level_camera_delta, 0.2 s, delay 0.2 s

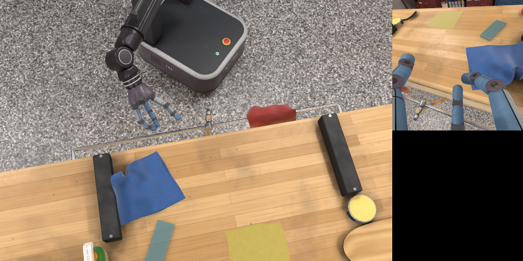R -95 1348 554, 47 59 -66, -84 54 -11, 58, tips 0 -82 146, 13 8 147, -12 7 147. Camera 2419, 2 93 37, 100 -3 0

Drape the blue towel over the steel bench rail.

R471556392513486553499t500501500i500500500m500499500
